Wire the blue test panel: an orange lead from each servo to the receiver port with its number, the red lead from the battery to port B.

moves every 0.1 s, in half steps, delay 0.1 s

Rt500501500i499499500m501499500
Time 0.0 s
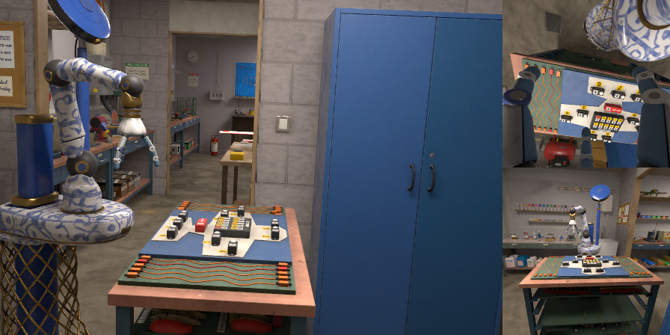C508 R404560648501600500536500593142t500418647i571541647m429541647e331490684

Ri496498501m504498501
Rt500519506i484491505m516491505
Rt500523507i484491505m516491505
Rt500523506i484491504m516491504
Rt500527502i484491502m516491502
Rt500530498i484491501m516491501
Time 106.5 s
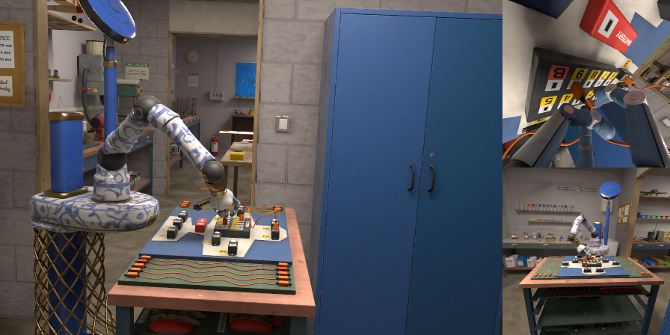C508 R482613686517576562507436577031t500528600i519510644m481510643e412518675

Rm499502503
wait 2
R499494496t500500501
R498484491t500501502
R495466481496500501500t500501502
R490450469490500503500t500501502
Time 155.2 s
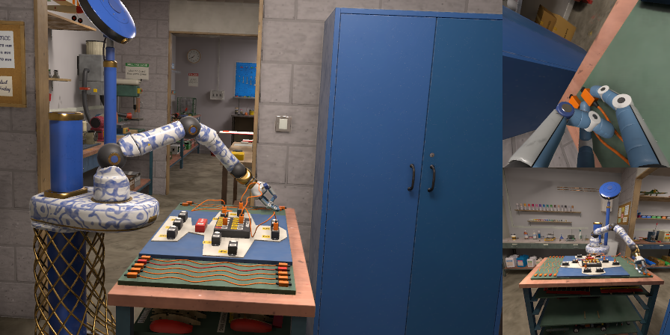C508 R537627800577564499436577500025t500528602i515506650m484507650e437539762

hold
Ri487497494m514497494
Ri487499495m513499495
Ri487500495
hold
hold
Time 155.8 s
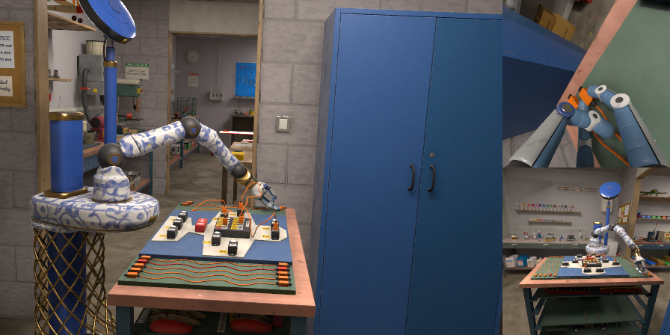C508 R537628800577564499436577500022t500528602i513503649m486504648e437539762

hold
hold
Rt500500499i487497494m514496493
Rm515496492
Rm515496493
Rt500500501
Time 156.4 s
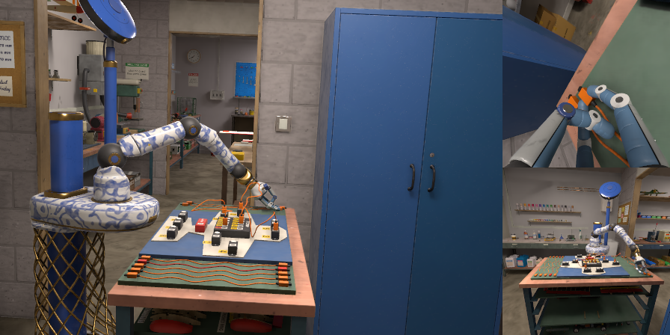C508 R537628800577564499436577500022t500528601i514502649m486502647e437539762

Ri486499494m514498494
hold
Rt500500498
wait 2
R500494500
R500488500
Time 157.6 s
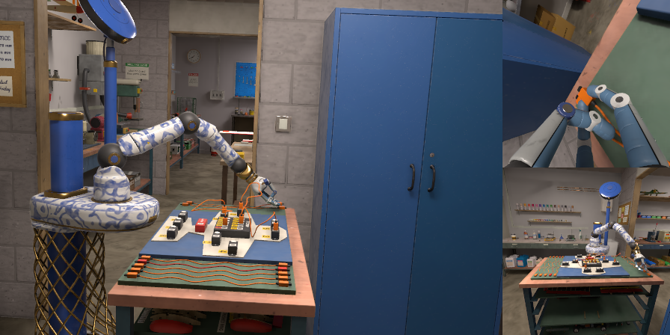C508 R536618796575566501434575507021t500528600i514502649m486502648e435528755

R475424418535516521500
R469426401539518525500
R464428392541520529500
R465430390544522532500
R465432390542524533500
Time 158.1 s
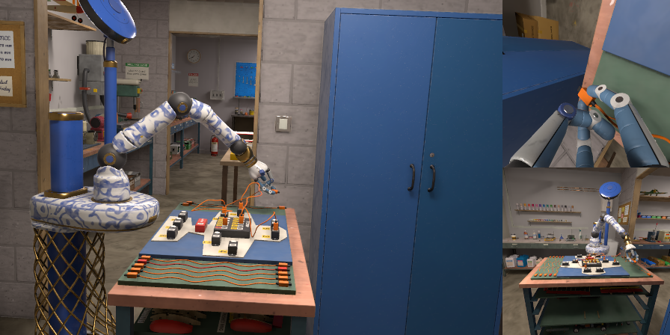C508 R529602776564576512426556536022t500528600i514502649m486502648e429512732

R464436385540524534500
R463440384539524535500
R463446381537524537500
R463454381536524538500
R462460377534524539500e467528406
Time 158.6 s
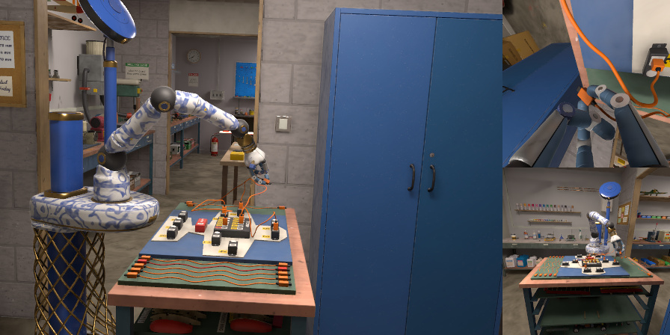C508 R518586746545585528427516567021t500528600i514502649m486502648e420509697

R462464374534526539500
R462466374533526540500
R461468375530526543500
R461468375528526544500
R462472377526524545500
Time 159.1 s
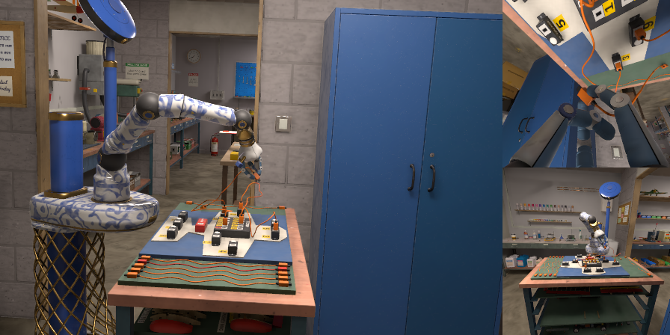C508 R507577714523586545447472580022t500528600i514502649m486502648e412516678

R464488385522524546500
R469510399521524548500
R474538420518522545500
R482564440516520541500
R488590463512516534500
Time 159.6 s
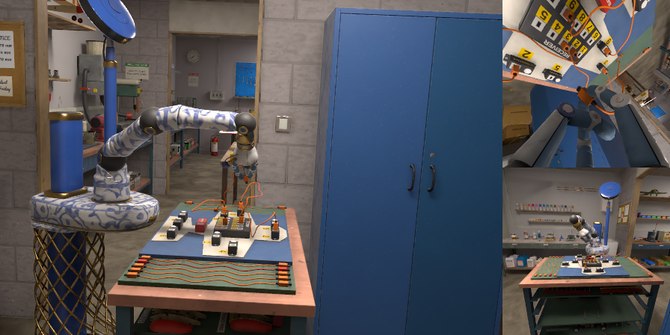C508 R497578686501579561487440579021t500528600i514502649m486502648e420533671

R495606481507510525500
R498606494505506516500
R499596498
R499576498501502502500
R499556498
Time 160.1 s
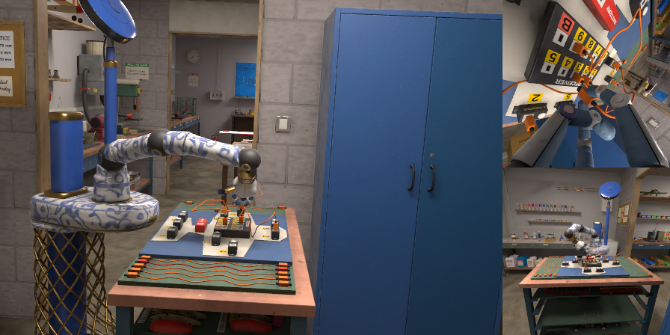C508 R496603682492574566503434575022t500528600i514502649m486502648e425548668

R500538500
R500524500
R500510500
R500502500
hold
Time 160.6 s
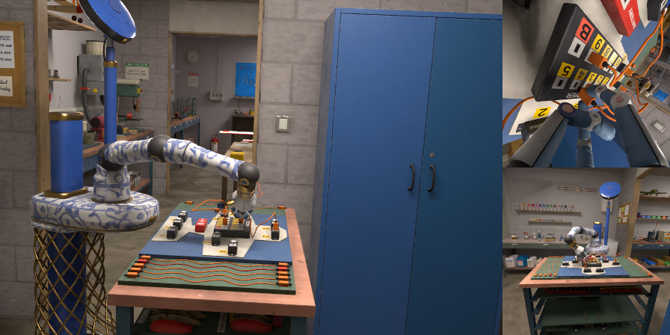C508 R496611682493574567503433575021t500528600i514502649m486502648e425550667

hold
hold
R499502498502502499500
R499504498505504496500
R499506498506504495500
R499506498506504495500
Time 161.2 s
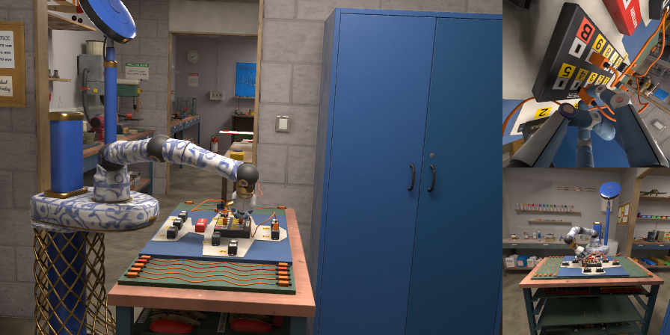C508 R496612682495573568503432573022t500528600i514502649m486502648e424550666

R499508498
R498510501
R498512501
R500514500
R502516499
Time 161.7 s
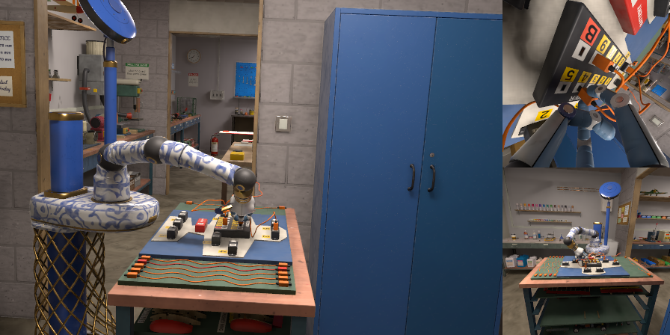C508 R496614682497572570503430572021t500528600i514502649m486502648e423552664

R502520499
R500522500500500500500
R500520500
R500512500
hold
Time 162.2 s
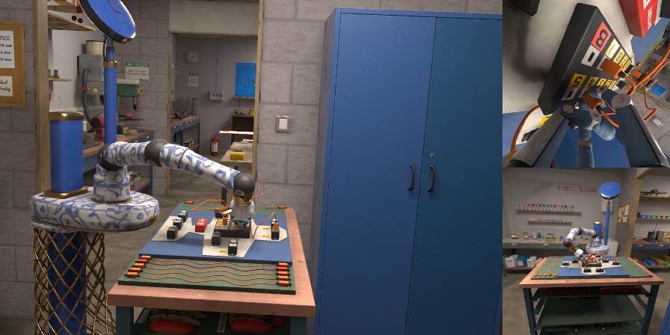C508 R496617681498571570503430571022t500528600i514505649m487504648e423554664

R501504502
R501498502
R500498503
hold
R500500500
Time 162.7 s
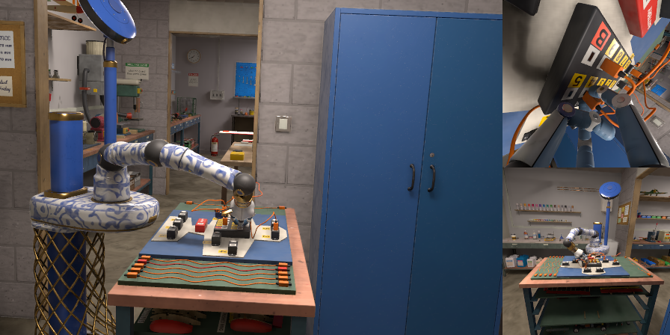C508 R496617681498572570503430572022t500528600i514504649m487503647e423553664

hold
R500500500
Ri506503500m494503500
Ri507504500m494504499
Ri506504499m494504499
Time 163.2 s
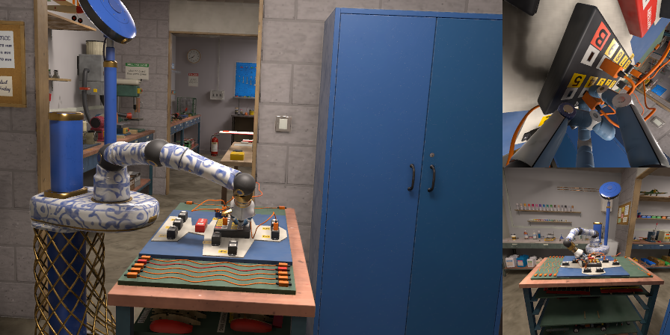C508 R496617681498572570503430572024t500528600i516505649m485504647e423553664

Rt500500501i506504500m493505500
Rt500500502i501503499m497504500
Rm499504500
Ri498502499
Rm501502500
hold
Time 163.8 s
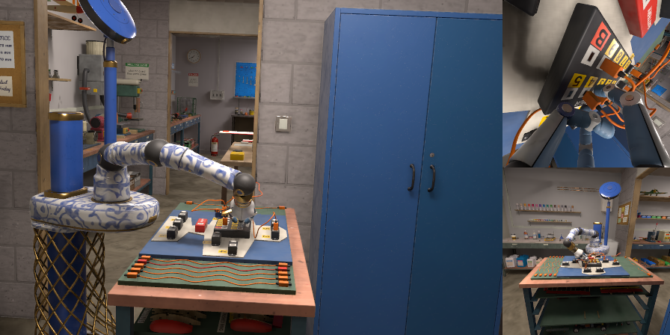C508 R496617681498572570503430572033t500528602i520511647m480511647e423553664

Ri500501499
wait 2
R500486500
R500474503
R499470506
R499474508
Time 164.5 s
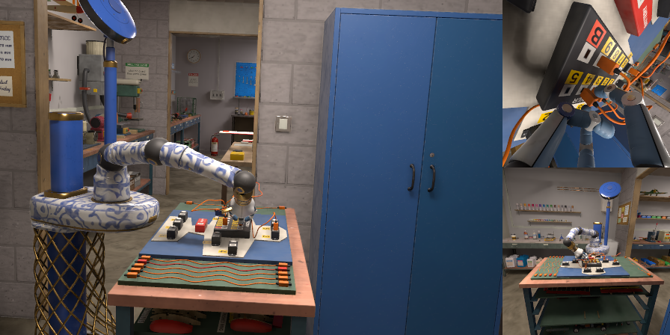C508 R496615681498572570503430572033t500528602i520511646m480511647e423552664

R499484506
hold
hold
hold
hold
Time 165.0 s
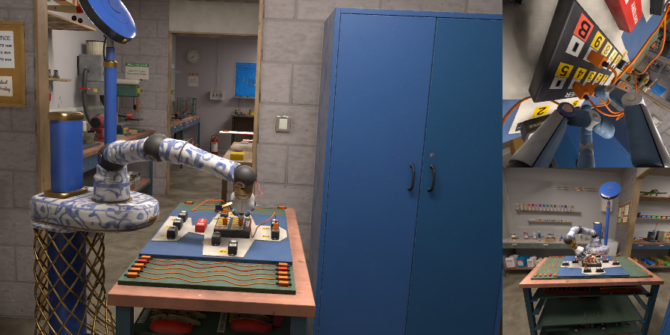C508 R496611683498572570503430572033t500528602i520511646m480511647e422549665

Ri491495499m509495499
Ri486492493m514492493
Ri486492493m514492493
Ri487492492m513492492
Ri487493491m513493491
Ri487494491m513494491
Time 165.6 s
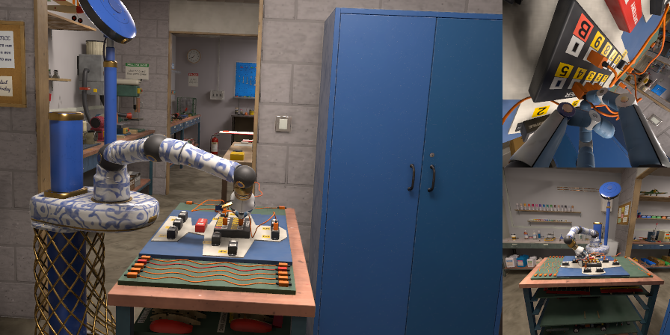C508 R496611683498572570503430572015t500528602i508503641m491503641e422549665

Rm513496491
Rt500500497i487497492m513498492
Rt500499497
Ri488498493
hold
hold
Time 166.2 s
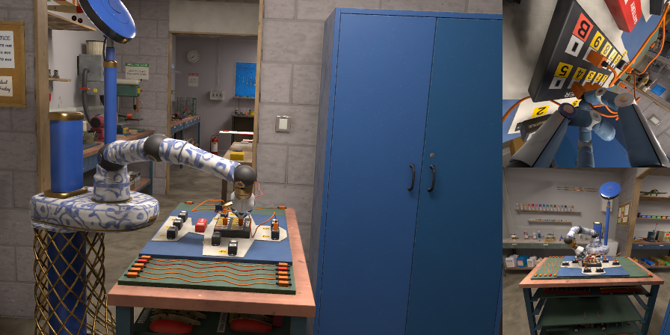C508 R496611683498572570503430572013t500527599i508502640m492501640e422549665

hold
R500504503
R499506506
R500510503
R499514498t500501502
R500514497t500501500
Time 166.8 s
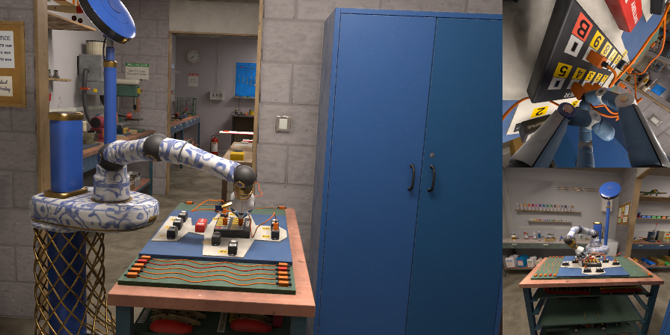C508 R496611683498571570503430572013t500527600i508503640m492503640e422550664

Rt500500499m512496493
Ri489495493
hold
R500512503t500500501i489494493
R500514503
R498516504
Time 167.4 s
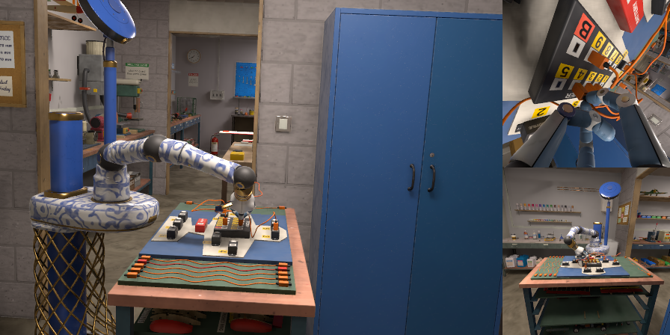C508 R496612683498571570503430571014t500528600i508504640m493504640e422550664

R500520503
R500520497
R500520497
hold
R500518500t500500499
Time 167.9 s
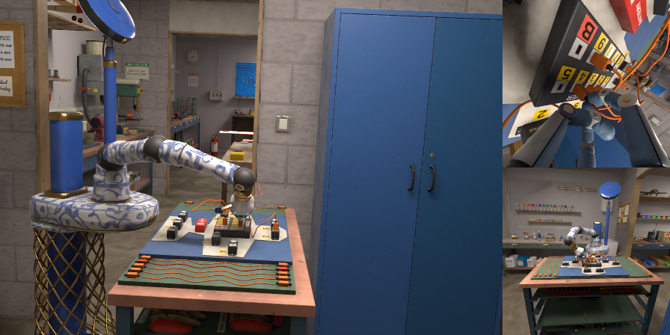C508 R496613683498571570503430571016t500528600i508507640m493507640e422551664

hold
R500516500
R500508500
R500502500t500500501
R500502500t500500502
hold
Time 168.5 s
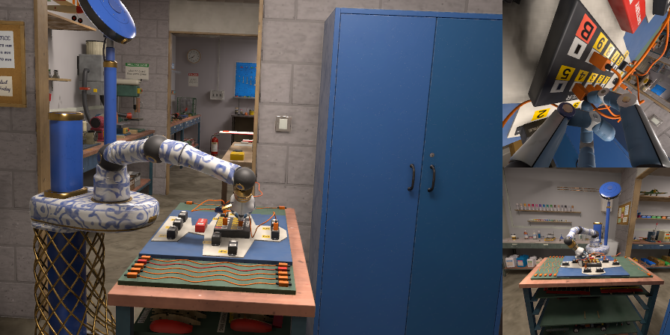C508 R496613683498571570503430571015t500528600i509504640m493505640e422550664

R500504497
hold
Rt500500499i504502500m496503500
Rt500500498i506504499m494504499
Ri506504499m494504499
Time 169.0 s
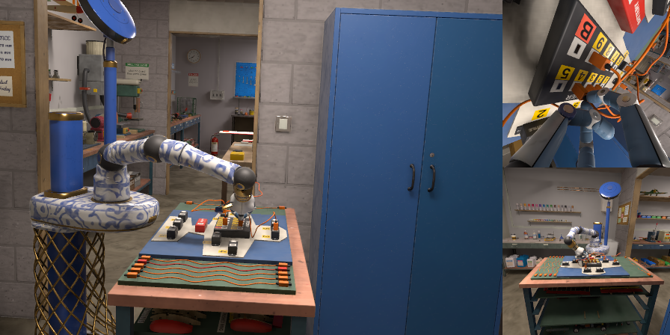C508 R496613683498572570503430572017t500528600i510505640m491506640e422550665

Ri506504499m493503499
Ri510506504m489505504
Rt500500501i505503504m494503504
Ri501501503m499500503
Rt500501502i498499502m502499502
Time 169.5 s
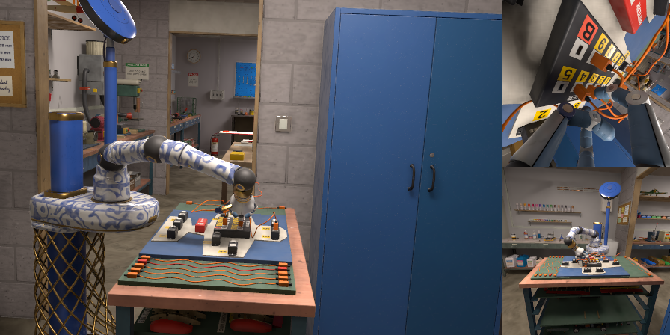C508 R496613683498572570503430572033t500528599i520511642m480511642e422550664

Rt500501503i499500503m501499503
Rm500500503
Ri501501503m498501503
hold
hold
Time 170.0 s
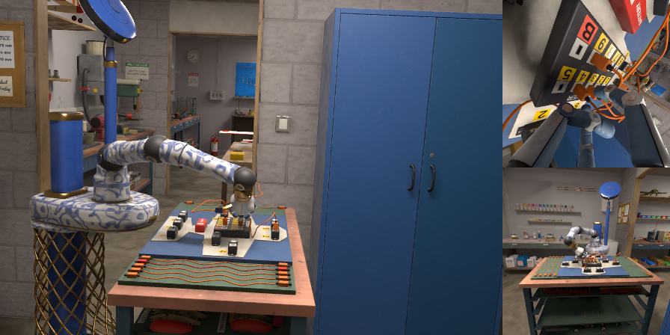C508 R496613683498572570503430572033t500529603i519511646m481511646e422550664

hold
hold
hold
hold
R500496497
R501490494
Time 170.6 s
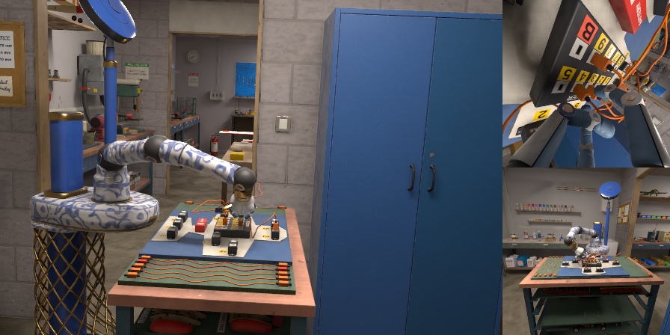C508 R496613683498572570503430572034t500529603i520511647m480511646e422550665

R500480490
R500468487
R501452482498502501500
R501438482498504504500
R498430488499508511500
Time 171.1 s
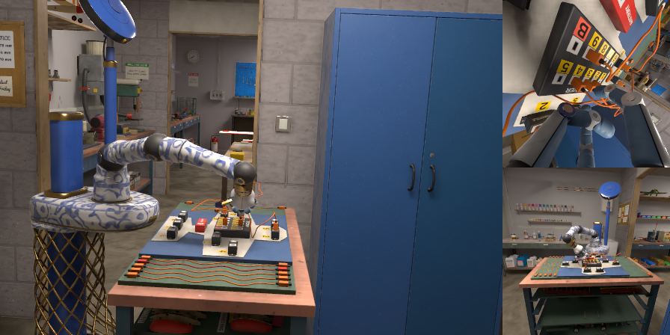C508 R496606680498572569504431572034t500529603i520511647m480511646e422548665

R497430500499514518500
R493438516499524527500e491466505
R487448531499530534500
R482464548498536542500
R482478561498542548500
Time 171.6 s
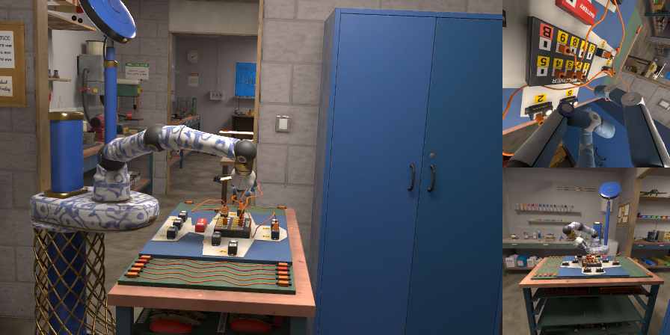C508 R494589683496572569534436569034t500529603i520511647m480511646e420537668

R480488570497544551500
R478490574495544551500
R478494574495546551500
R478494574495546551500
R478494574493546552500
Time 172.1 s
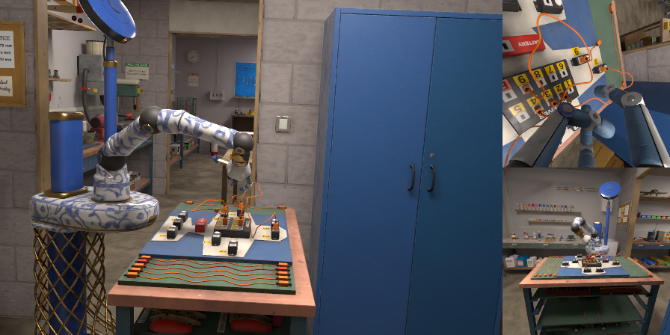C508 R489586700492572569578462549034t500529603i520511647m480511646e416525672

R478494577493544552500
R478494577492544550500
R476494576490546552500
R478496574490546552500
R479498576489544550500
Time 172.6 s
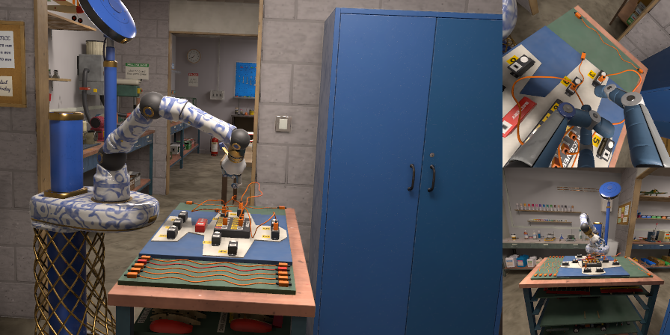C508 R483585720487572568599507511034t500529603i520511647m480511646e415513683

R478502574489544550500
R478506574489546550500
R480514570487546551500
R482524566487544551500
R484536559486544550500
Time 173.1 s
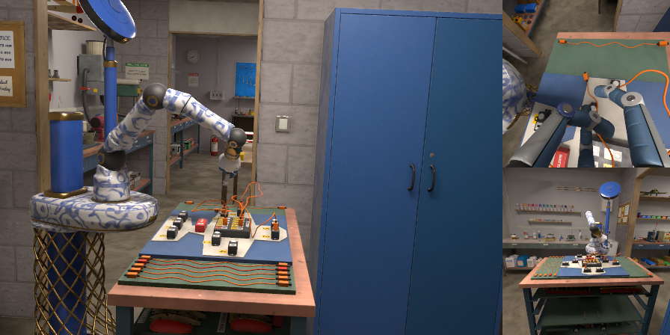C508 R477586740483572568582549469034t500529603i520511647m480511646e415506695

R483546552486544547500
R486560543487540544500
R489568534487536538500
R493572523490528529500
R494570518492520522500
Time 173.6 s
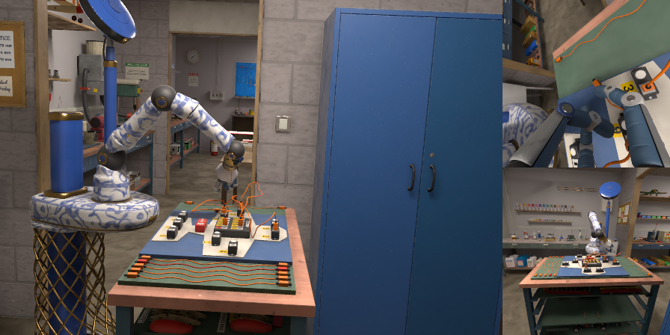C508 R474602754478571567535570437034t500529603i520511647m480511646e423510702

R496560514496512514500
R498548510497508505500
R497534505498504501500
R497520503
hold
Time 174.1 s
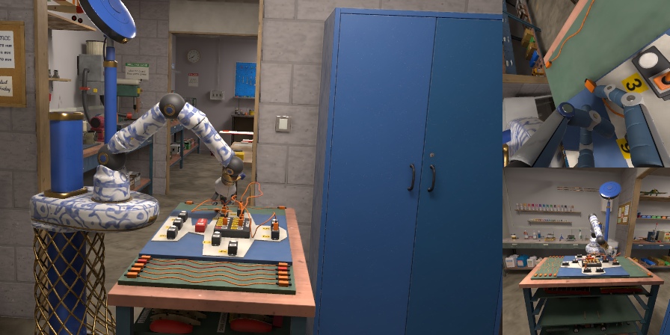C508 R473614757477571567523571433034t500529603i520511647m480511646e428515703

R500502500
hold
hold
R496508511
R491520520500498500500
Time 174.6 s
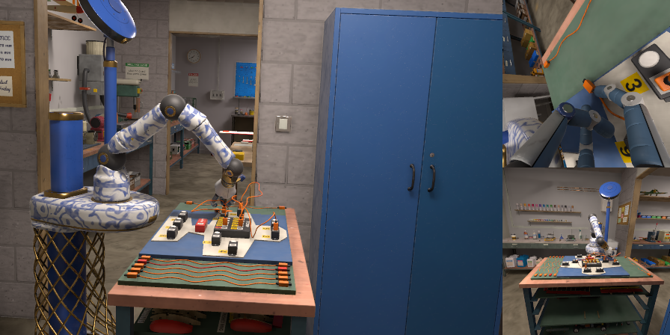C508 R473616757478571567523570433034t500529603i520511647m480511646e429516703

R489528527497498500500
R490530529497498500500
R490526523
R493520513
R497514505
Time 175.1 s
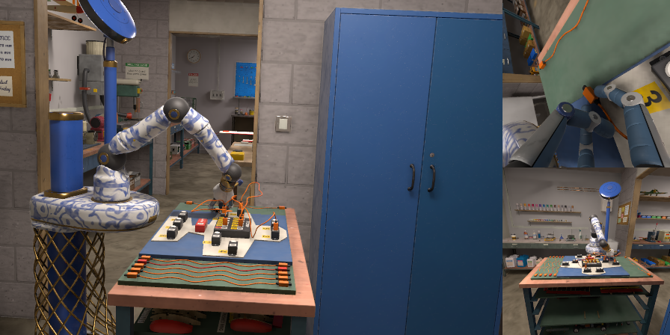C508 R470622763476572566524570432034t500529603i520511647m480511646e432519705

R498510504
R498508504i502505501
Ri503509502
Ri505514504
Ri506518504
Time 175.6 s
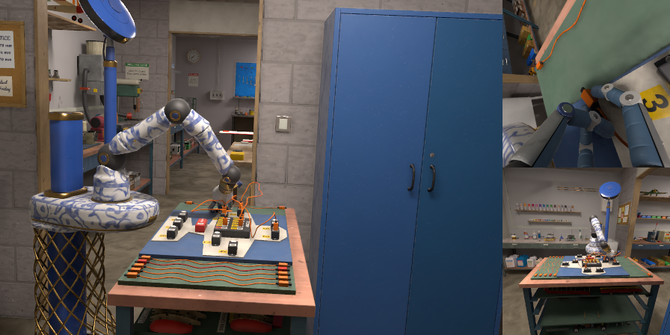C508 R470624764477572566524570432031t500529603i518507645m480511646e433519705

Ri501515504
Ri499513503
Ri496512502
Ri495511502
Ri494511502
hold
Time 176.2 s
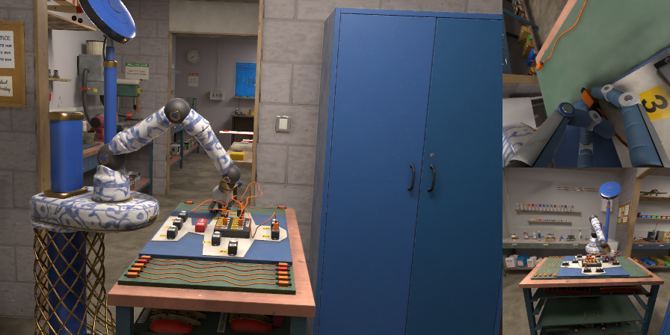C508 R470624764477572566524570432031t500529603i517508646m480511646e432519705

Ri497512502
Ri500514502
Ri503516503
Ri507518503
hold
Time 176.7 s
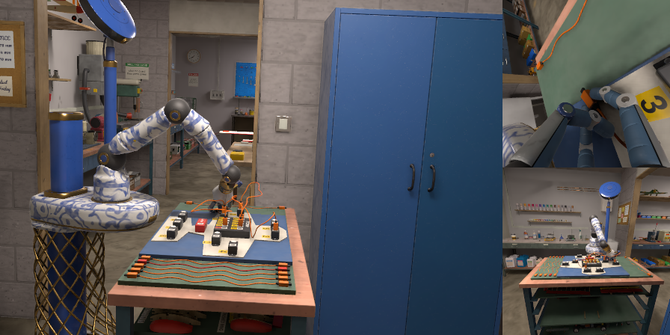C508 R470624764477572566524570432029t500529603i513507646m480511646e432519705

Ri506517502
Ri507517503
Ri509518504
hold
hold
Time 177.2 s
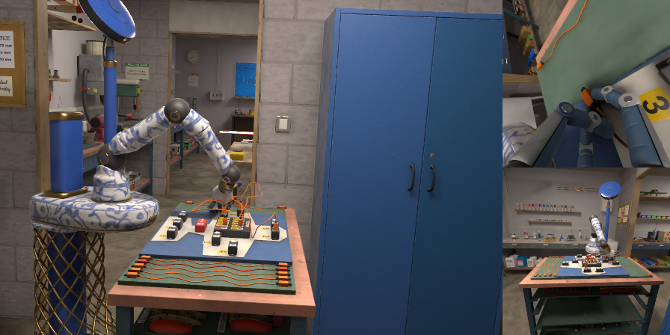C508 R470624764477572566524570433030t500529603i515509645m480511646e432519705

Ri508517504
hold
Ri507516504
Ri500504503m507497501
Ri493498501
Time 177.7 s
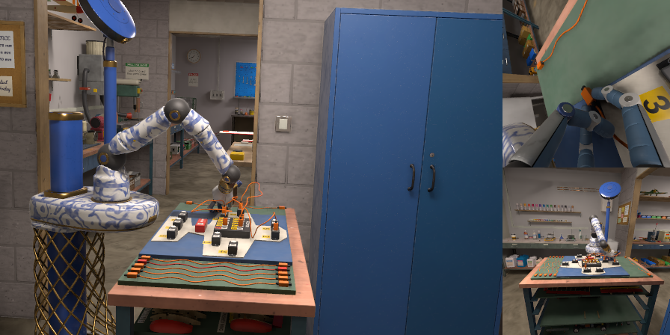C508 R470624764477572566524570432030t500529603i515509645m480511646e432519705

Rm507496500
Ri494500500m509495498
Ri494500500m510495498
Rm510497498
Ri493500499
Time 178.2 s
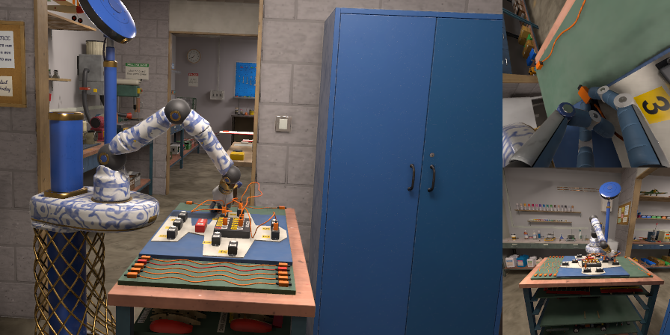C508 R470625764477572566524570432024t500529603i513505647m485507648e433520705

hold
Ri491499498m508499497
Ri491499499
Rm508500497
hold
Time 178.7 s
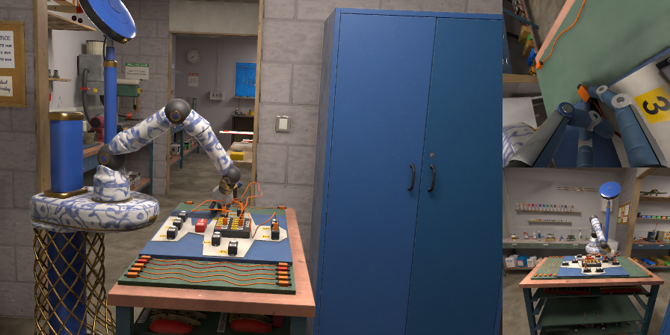C508 R470625764477572566524570432023t500529603i513503649m485506649e433520705

hold
hold
Ri490499495m515494493
Ri489498495
hold
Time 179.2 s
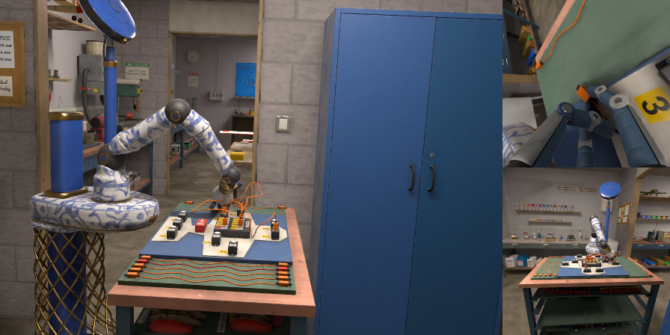C508 R470625764477572566524570432023t500529603i513503649m485505649e433520705

Ri488499495m514496493
Rm513497494
hold
hold
hold
